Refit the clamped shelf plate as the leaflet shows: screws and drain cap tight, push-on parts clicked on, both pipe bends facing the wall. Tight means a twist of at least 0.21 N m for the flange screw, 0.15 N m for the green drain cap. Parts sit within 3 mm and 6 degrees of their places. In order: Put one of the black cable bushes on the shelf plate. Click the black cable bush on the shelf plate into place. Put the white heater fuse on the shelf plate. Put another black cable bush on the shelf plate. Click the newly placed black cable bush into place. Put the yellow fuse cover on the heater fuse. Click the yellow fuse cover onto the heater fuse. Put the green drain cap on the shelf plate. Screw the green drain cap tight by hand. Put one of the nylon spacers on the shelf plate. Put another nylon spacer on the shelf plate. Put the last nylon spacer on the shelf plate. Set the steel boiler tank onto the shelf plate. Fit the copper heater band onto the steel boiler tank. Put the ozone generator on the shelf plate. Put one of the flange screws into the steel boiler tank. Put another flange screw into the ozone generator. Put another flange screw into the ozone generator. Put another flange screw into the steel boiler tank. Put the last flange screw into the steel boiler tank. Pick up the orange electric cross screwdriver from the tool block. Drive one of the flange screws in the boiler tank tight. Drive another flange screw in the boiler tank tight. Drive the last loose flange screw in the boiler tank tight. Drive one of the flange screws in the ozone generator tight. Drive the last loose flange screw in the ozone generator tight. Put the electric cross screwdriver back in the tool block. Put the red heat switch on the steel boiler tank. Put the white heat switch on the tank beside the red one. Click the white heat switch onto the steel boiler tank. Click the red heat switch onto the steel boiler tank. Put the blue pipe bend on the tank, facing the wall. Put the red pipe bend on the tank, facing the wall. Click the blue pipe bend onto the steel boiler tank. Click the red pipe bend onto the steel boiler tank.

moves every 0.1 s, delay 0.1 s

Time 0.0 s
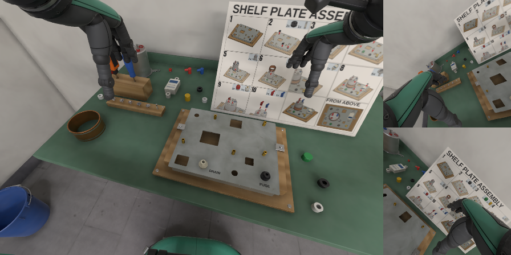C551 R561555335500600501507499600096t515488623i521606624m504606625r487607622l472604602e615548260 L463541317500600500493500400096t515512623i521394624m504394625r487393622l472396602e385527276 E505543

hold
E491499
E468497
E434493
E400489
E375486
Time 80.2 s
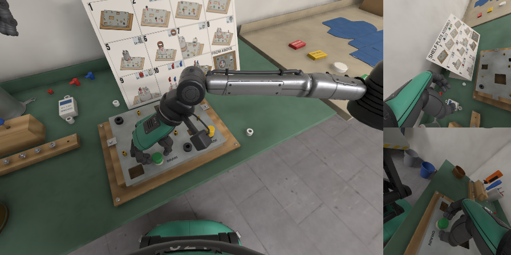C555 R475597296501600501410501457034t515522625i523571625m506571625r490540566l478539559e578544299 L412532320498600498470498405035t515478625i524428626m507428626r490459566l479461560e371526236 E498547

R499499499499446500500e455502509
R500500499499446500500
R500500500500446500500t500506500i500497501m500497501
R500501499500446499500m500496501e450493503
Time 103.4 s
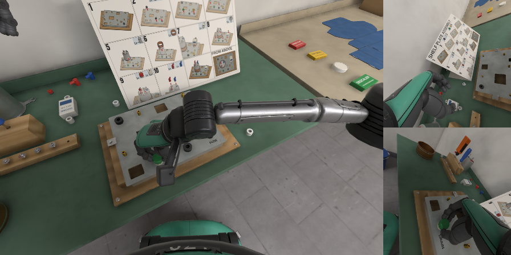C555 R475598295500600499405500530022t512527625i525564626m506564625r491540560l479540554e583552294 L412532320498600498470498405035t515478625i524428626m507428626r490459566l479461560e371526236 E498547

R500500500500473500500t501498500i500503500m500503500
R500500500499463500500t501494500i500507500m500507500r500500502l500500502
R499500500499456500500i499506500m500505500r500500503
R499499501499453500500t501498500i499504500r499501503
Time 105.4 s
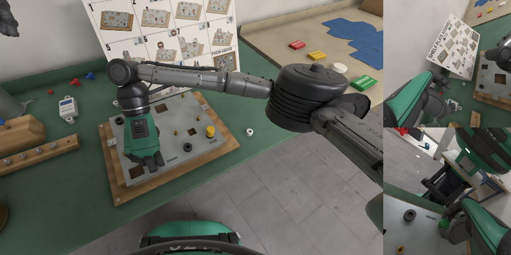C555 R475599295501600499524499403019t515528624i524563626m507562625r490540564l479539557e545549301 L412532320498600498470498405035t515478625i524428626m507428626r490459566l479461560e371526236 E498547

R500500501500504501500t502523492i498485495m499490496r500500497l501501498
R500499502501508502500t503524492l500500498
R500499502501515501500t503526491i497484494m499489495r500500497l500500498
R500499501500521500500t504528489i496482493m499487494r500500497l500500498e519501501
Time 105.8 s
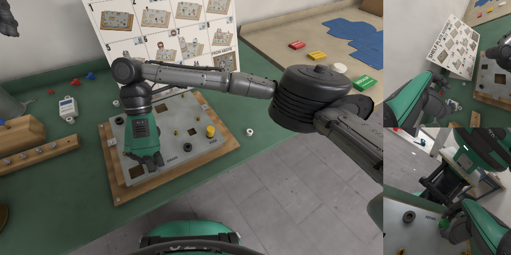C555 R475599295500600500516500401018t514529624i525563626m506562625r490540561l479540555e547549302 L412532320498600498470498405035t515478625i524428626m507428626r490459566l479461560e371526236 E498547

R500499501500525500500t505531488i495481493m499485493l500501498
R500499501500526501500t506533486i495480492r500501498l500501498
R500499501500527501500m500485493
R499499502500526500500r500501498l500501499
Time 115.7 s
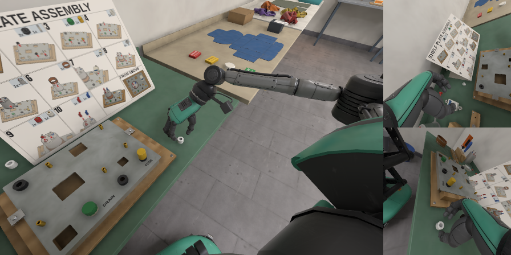C549 R496609337500600500410500457036t515521624i524572625m506573625r490541566l479539559e589546314 L380534267499600497519498402035t515478625i524428626m507428626r490459566l479461560e383528173 E469542

R499512500
R500507500
hold
hold
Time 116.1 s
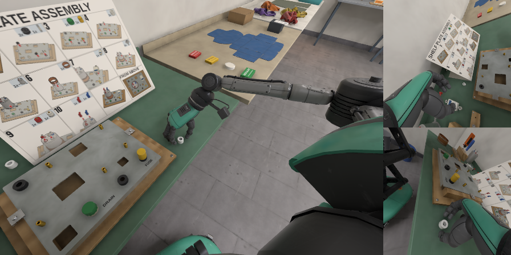C549 R495614337500600499410500456036t515521624i524572625m506573625r490541566l479539559e588548315 L380534267499600497519498402035t515478625i524428626m507428626r490459566l479461560e384528173 E469542

Rt500502500i500497500m500498500
Rt500505500i500495500m500495500
Ri500495500
Rt500504500i500495500m500495500
Rt500504500i500495500m500495500
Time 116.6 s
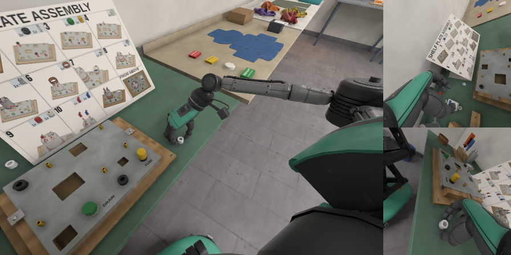C549 R495614337500600500410500456028t515525624i524568626m506569625r490541566l479539559e588548315 L380534267499600497519498402035t515478625i524428626m507428626r490459566l479461560e384528173 E469542

Ri500494500m500495500
Rt500504500i500494500m500495500
Rt499504500i500494500m500495500
Rt500499500i500499500m500495500
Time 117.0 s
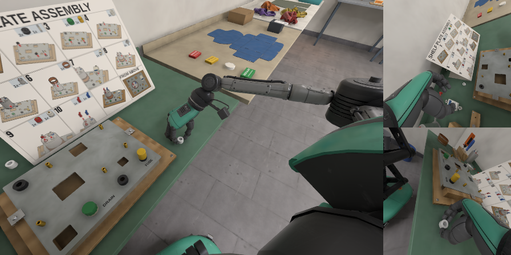C549 R495614337500600500410500456018t515529624i524561626m506562625r490541566l479539559e588548315 L380534267499600497519498402035t515478625i524428626m507428626r490459566l479461560e384528173 E469542

Rt500499500m500495500
Rt501506499i499496499m500499499
Rt501512497i499493498m500499498r500500498l500501498
Rt501513497r500500497l501500497
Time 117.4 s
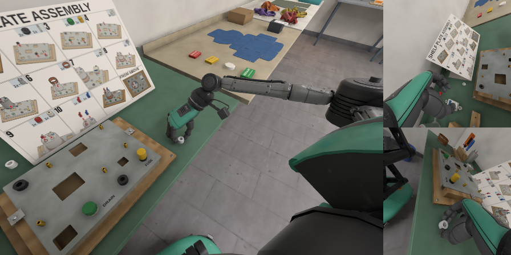C549 R495614337500600500410500456017t515528625i524560626m506559626r490541566l479539559e588548315 L380534267499600497519498402035t515478625i524428626m507428626r490459566l479461560e384528173 E469542

Rt500511497m500497499r500500497l501500497
Rt501510498r500500497l501501497
Rt501509498r500500497l501500498
Rm500496498r500500497l500500498
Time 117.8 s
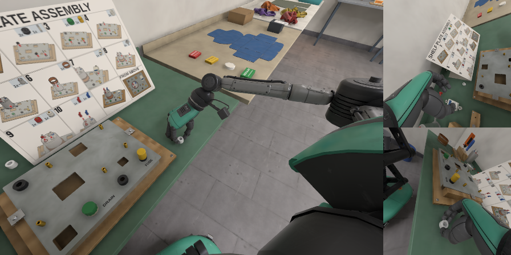C549 R495614337500600500410500456015t514530624i524559626m506560625r490541562l479539556e588548315 L380534267499600497519498402035t515478625i524428626m507428626r490459566l479461560e384528173 E469542

R500498500t502510497r500500497l500500498
R499488500
R495477499t502511497i499493498r500501497l500501498e499491503
R480470499
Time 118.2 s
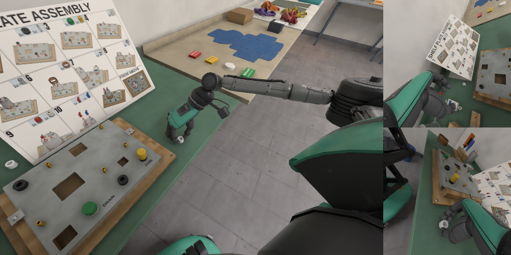C549 R495612337500600499410500456015t515530624i524559626m506560625r490541559l479540553e588547315 L380534267499600497519498402035t515478625i524428626m507428626r490459566l479461560e383528173 E469542

R465469498
R456470494r499501499l500501499
R453472490t502512497
R454478480r500501499l500501499
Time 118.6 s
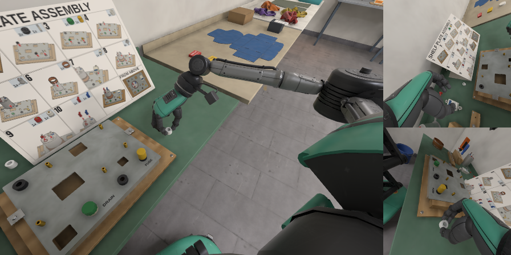C549 R483600336500600500410500456015t515530624i524559626m507560625r490542557l478541552e580546320 L380534267499600497519498402035t515478625i524428626m507428626r490459566l479461560e383528173 E469542

R457484470m499496499r500501499e470498512
R460492462t502513496i498492497m499495498
R463497458
R465500456m500495498
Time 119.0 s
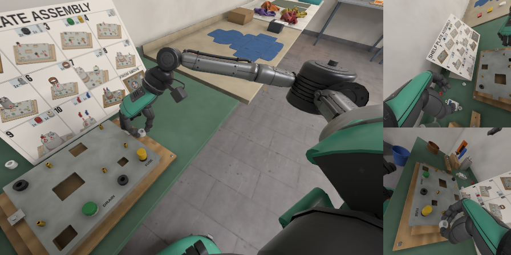C549 R465593324500600500410500456014t515530624i524559626m506560625r490543556l478542551e567546325 L380534268499600497519498402035t515478625i524428626m507428626r490459566l479461560e383528173 E469542

R466500457501501500500i498491497
R469500460e469500505
R473500465e472500503
R482505477500500501500e481502501
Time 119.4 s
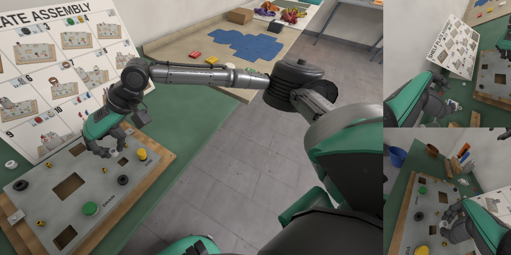C549 R451593306501600500410501457014t515530624i524559626m506559625r490543556l478542551e554547327 L380534267499600497519497402035t515478625i524428626m507428626r490459566l479461560e384528173 E469542

R491510488
R498508497
hold
hold
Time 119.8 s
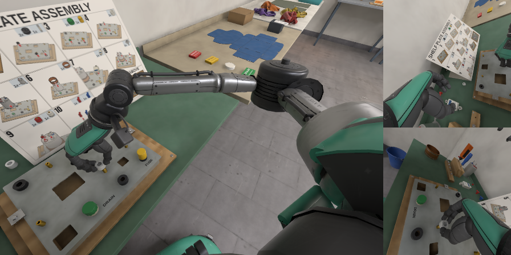C549 R446596299500600500410500457014t515530624i524559626m506559625r490543556l478542551e548548327 L380534267499600497519498402035t515478625i524428626m507428626r490459566l479461560e384528173 E469542

hold
hold
R501501499502500501500
R502503497506499503500
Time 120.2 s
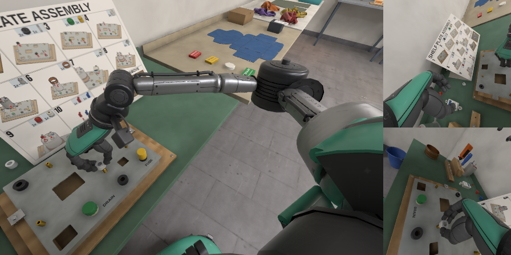C549 R446596300500600500410500457014t515530624i524559626m506559625r490543556l478542551e549548327 L380534267499600497519498402035t515478625i524428626m507428626r490459566l479461560e384528173 E469542

R503504496510499505500
R503504495512500506500
R503504495511500505500
R502504497507500503500
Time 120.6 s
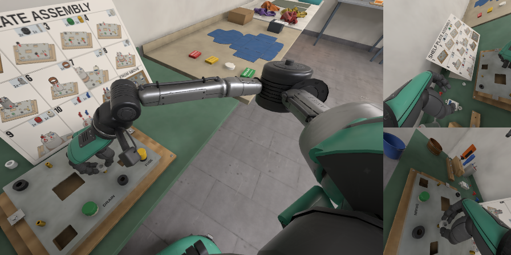C549 R446598299492599515410500456014t515530624i524559626m506559625r490543556l478542551e551548327 L380534267499600497519498402035t515478625i524428626m507428626r490459566l479461560e383528173 E469542

R500503499
R499503501
R499502502
R499501502
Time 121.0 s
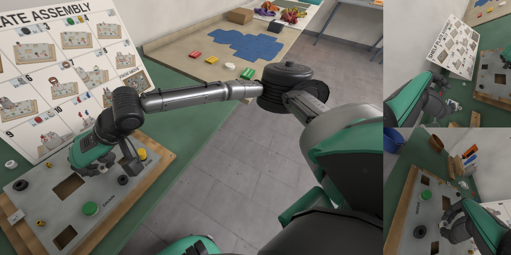C549 R446599299491598519410500456014t515530624i524559626m506559625r490543556l478542551e552549327 L380534267499600497519498402035t515478625i524428626m507428626r490459566l479461560e384528173 E469542

R499500502
R499500502499500500500
R499500503497500499500
R499500503494500497500
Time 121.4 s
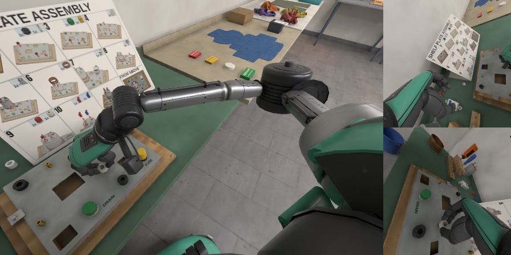C549 R446599299491598517410499456014t515530624i524559626m506559625r490543556l478542551e551549327 L380534267499600497519498402035t515478625i524428626m507428626r490459566l479461560e383528173 E469542

R499500504491500496500
R499501503490500495500
R499502502490500496500
R500503501493500497500
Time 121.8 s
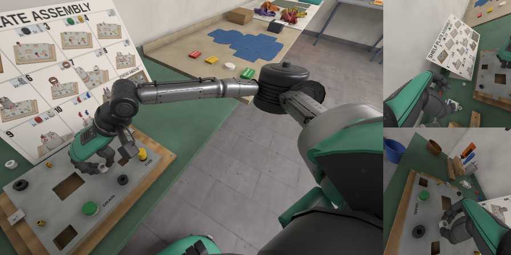C549 R446600300497600505410499456014t516530624i524559626m506559625r490543556l478542551e550549327 L380534267499600497519498402035t515478625i524428626m507428626r490459566l479461560e384528173 E469542

R500504500496500498500
R500504500
R500504499
R500505500
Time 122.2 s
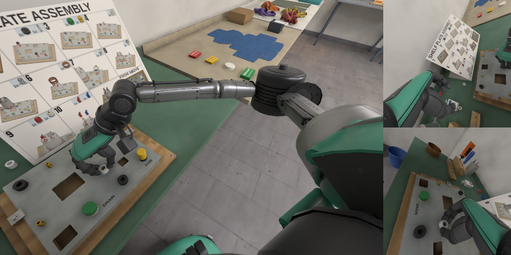C549 R446601300500600500410499456014t515530624i524559626m506559625r490543556l478542551e549551327 L380534267499600497519498402035t515478625i524428626m507428626r490459566l479461560e384528173 E469542

R500505500
hold
hold
Rt500513497
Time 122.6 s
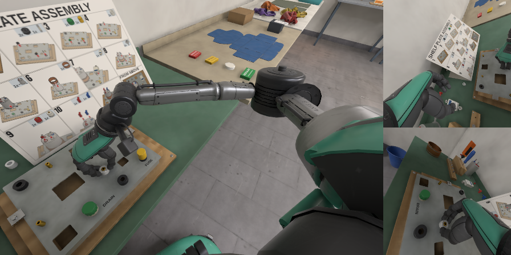C549 R446603300499600500410499456014t515530624i524559626m506559625r490543556l478542551e549551327 L380534267499600497519498402035t515478625i524428626m507428626r490459566l479461560e383528173 E469542

E509499
E531496
E562492
E596487
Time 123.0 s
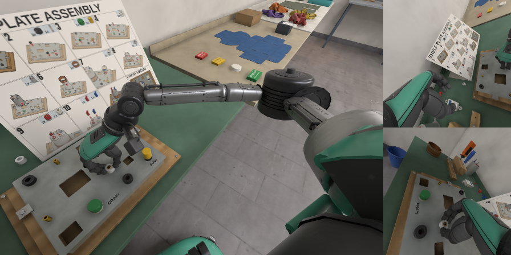C549 R450603303499600500408499462014t514530624i524559626m506559625r490543556l478542551e555552323 L383534275499600497513498401035t515478625i524428626m507428626r490459566l479461560e380528181 E473541

E623483
E641481
E647480
E640481
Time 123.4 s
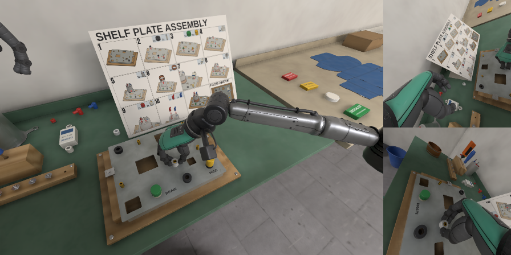C546 R492604316499600500401499512014t514530624i524559626m506559625r490543556l478542551e593552283 L419535324498600498463498407035t515478625i524428626m507428626r490459566l479461560e371529243 E502537

E621484
E591488
E556493
hold
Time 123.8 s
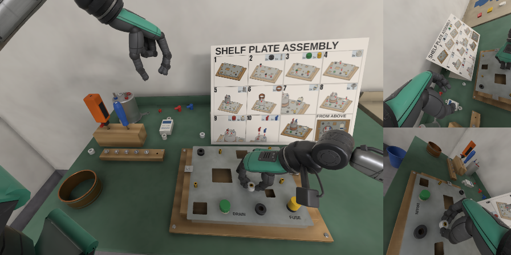C541 R534605308499600500418499557014t514530624i524559626m506559625r490543556l478542551e608554230 L474537350497600499423498436035t515478625i524428626m507428626r490459566l479461560e394531301 E531534

hold
hold
Rt502513496m500497499
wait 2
Rt502510498i499493498m500497499 L504509503500498500500t500501500m500499500
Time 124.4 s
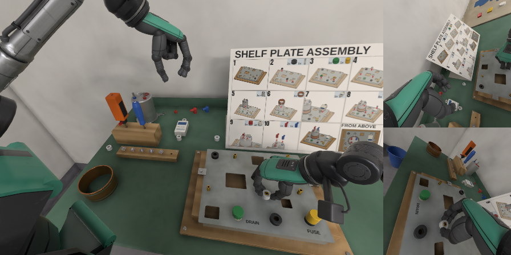C540 R539606305499600500422499562014t515530624i524559626m506559625r490543556l478542551e608554224 L482537351497600499420498441035t515478625i524428626m507428626r490459566l479461560e398531307 E534533

Rt500503499i500498499m500499499 L509520507500496500500
Rt500499500i500501500m500501500 L515531511500493500500
Rt500499500 L518539514500492499500
Rt500499500i500502500m500502500 L520543515500491499500
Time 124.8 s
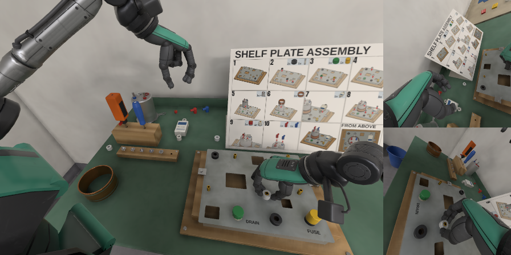C540 R539606305499600500422499562016t515529624i524560626m506560625r490543556l478542551e608554224 L485545354497600499423497436036t515479625i524428626m507427626r490459566l479461560e399532308 E534533

R500498499t500498500i500503500m500503500 L521545515501490499500
R501489499t500495500i500507500m500507500r500499501l500499501 L521546515501490499500
R505479497500502500500t500494500i500509500m500508500r500497503e505488496 L521546515501490499500
R515474491500507500500t500497500i500506500r500498506l500499504e510484485 L521546516501490499500
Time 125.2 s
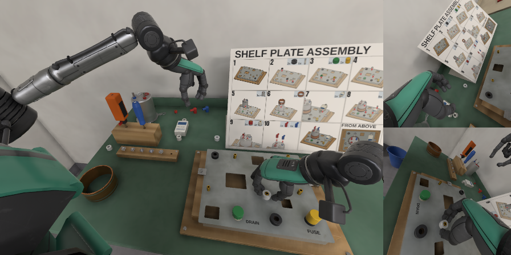C540 R539604305500600500422499562023t515526624i524564626m506564625r490542556l478541551e608554223 L494563360498600499433498426036t515479625i524428626m507427626r490459566l479461560e403536311 E534533

R527472484500511500500l501499503 L521546516501490500500
R534471479500514500500t501501500r500500503l501499506 L521546515501490500500
R537471477500515500500r500500502 L522545515501490499500e522513513
R537470477500515500500r500500502l500499504 L521545516501490499500
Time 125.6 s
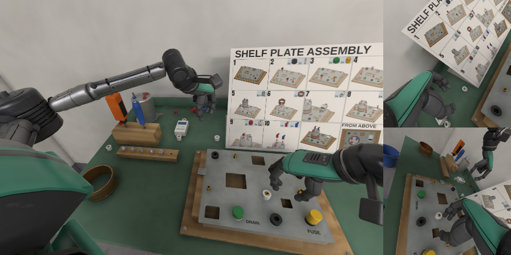C540 R549593299500600501431499573032t515523624i524570626m506570625r490540562l478540555e613547213 L503583367499600499444499417036t515479625i524428626m507427626r490459566l479461560e411542317 E534533

R537471478499515500500r500500502l500500502 L520544516501490499500
R537471478499515500500r500500502 L518542514501491500500
R537471478499515500500r500500502 L515536511501493500500
R537470477500516500500r500500502 L509526507501496499500
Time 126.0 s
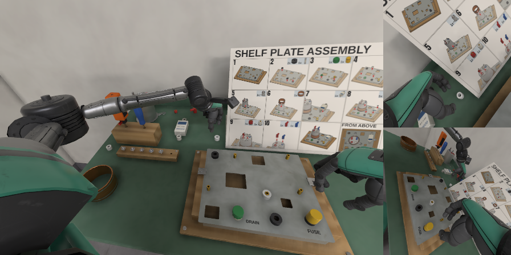C540 R565580290500600501449499586031t515524624i524570626m506570625r490540564l478539559e616541195 L511601374499600499456499410036t515479625i524428626m507427626r490459566l479461560e421548322 E534533

R536470477500516500500e496486462 L503518503
R536470477499515500500e494486467 L500509500
R536471477499515500500
R537471478499515500500
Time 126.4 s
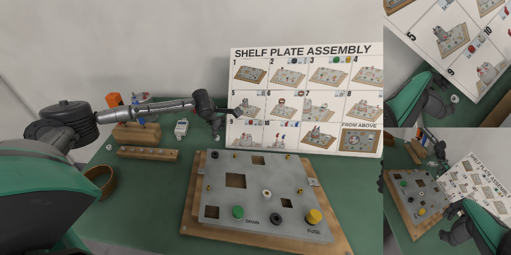C540 R581568280500600501470499596031t515524624i524570626m506570625r490540566l478539559e615535179 L513610376500600500459500409036t515479625i524428626m507427626r490459566l479461560e424552323 E534533

R537471478499515500500
R537471478500515499500
R537471477500515499500
R537471477499515500500
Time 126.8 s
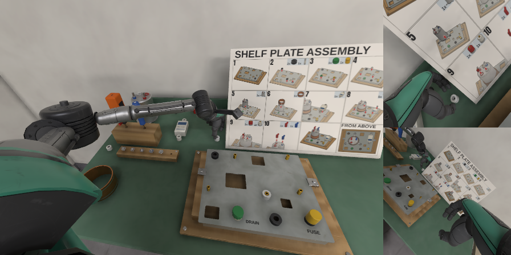C540 R596556271500600500493500600031t515524624i524570626m506570625r490540566l478539559e611533168 L513610376500600500459500409036t515479625i524428626m507427626r490459566l479461560e424552323 E534533

R536471478499515500500
R532474481500514500500
R527478483500511500500
R520484488500508500500
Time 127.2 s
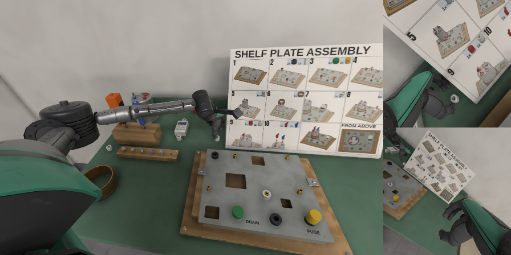C540 R612544262501600500514500599031t515524624i524570626m506570625r490540566l478539559e608532162 L513610376500600500459500409036t515479625i524428626m507427626r490459566l479461560e424552323 E534533

R513489492499506499500
R507495496
R502498499
R500500500500500500500
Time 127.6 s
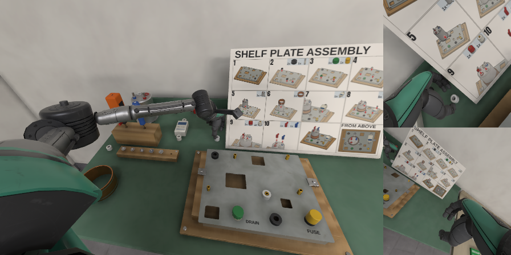C540 R618539258501600500523500597031t515524624i524570626m506570625r490540566l478539559e608531161 L513610376500600500459500409036t515479625i524428626m507427626r490459566l479461560e424552323 E534533

L500500500
L500501500
L500508500500499501500
L499515500
L499516500
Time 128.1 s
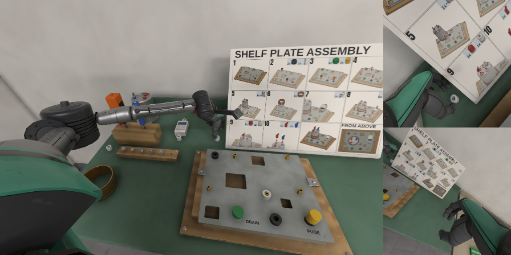C540 R618539258501600500524500597031t515524624i524570626m506570625r490540566l478539559e608531161 L513611376500600500460500408036t515479625i524428626m507427626r490459566l479461560e425553323 E534533

L499512500
L500506500
hold
hold
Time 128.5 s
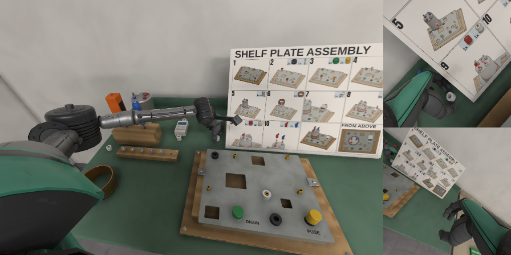C540 R618539258501600499524500597031t515524624i524570626m506570625r490540566l478539559e608531161 L513617376499600500460500408036t515479625i524428626m507427626r490459566l479461560e425554322 E534533

Lt500496500i500504500m500504500
L500500500t500494500i500506500m500506500
Li500506500m500506500
Lt500495500i500506500m500506500
Lt500495500i500506500m500506500
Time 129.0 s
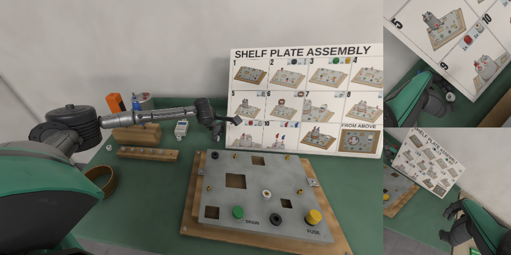C540 R618539258501600499523500597031t515524624i524570626m506570625r490540566l478539559e608531161 L513617376499600500460500408026t515474625i524433626m507433626r490459566l479461560e426554322 E534533

Lt500495500i500506500m500506500
Lt500495500i500506500m500506500
Lt500500499i499501500m500504500
Lt500494498i499503499m500502498l500500499
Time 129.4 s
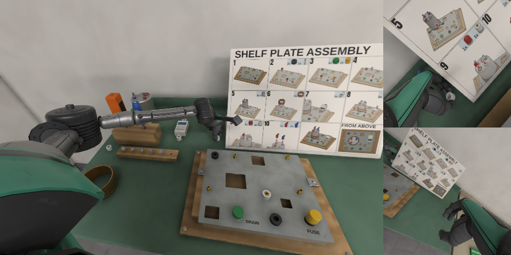C540 R618539258501600499523500597031t515524624i524570626m506570625r490540566l478539559e608531161 L513617376499600500460500408016t515470625i524439626m507439626r490459566l479461560e426554322 E534533

Lt501488496i499505498m499504497r500500498l500500498
Lt501484496i499507498m499505497r500500497l501500497
Lt501486496
Lr500500497l501499497
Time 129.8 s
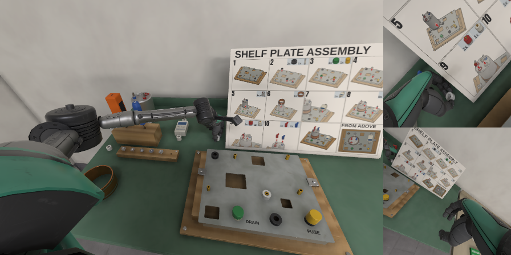C540 R618539258501600499523500597031t515524624i524570626m506570625r490540566l478539559e608531161 L513617376499600500460500408014t515469624i524440626m506440625r490459564l479461558e426554322 E534533

Li498507497r500500497
Ll500500498
L500498500r500500497l500500498
L500489500
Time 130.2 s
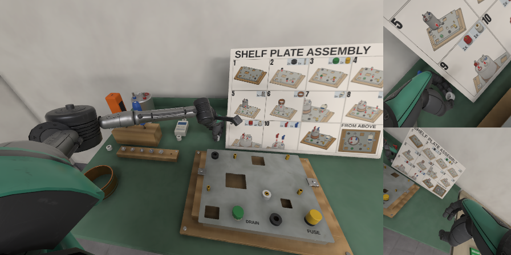C540 R618539258501600499523500597031t515524624i524570626m506570625r490540566l478539559e608531161 L513617376499600500460500408014t515469624i523439625m506440625r491460560l479460555e426554322 E534533

L500478500r499499497l500499498
L500466500
L499458500e496484502
L499452500r500499499l500499499
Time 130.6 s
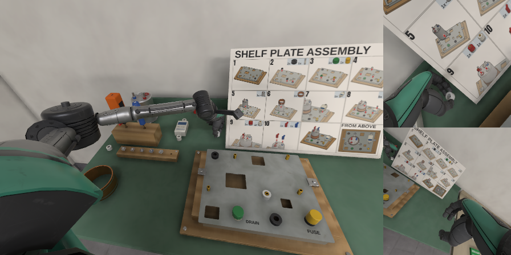C540 R618539258501600499523500597031t515524624i524570626m506570625r490540566l478539559e608531161 L513609376499600500460500408014t515469624i523439625m506440625r490459557l479459552e425552323 E534533

L500449500
L501449498
L501451495t500488497r500499499
L505457483
